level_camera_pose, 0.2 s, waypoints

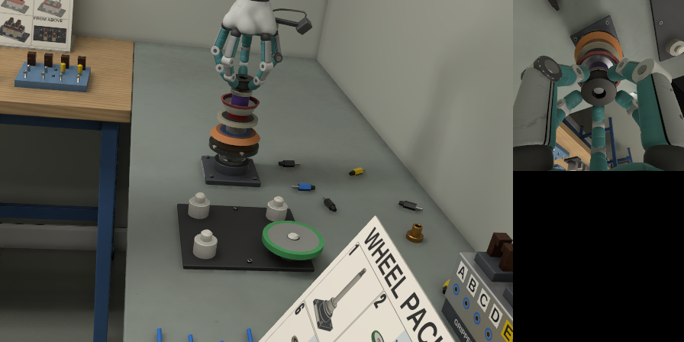R 27 358 1139, 0 100 0, -94 0 -35, 45, tips 0 -31 146, 29 -9 146, 18 25 146, -18 24 147, -28 -9 146. Base. Camera 1384, 6 43 90, 99 -14 0
R507589535500600500406500465045t500500500i500500500m500500500r500500500l500500500 B500500500

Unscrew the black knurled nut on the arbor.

R507589535500600500400500506056t500495501i506497500m503505501r497505500l493498500
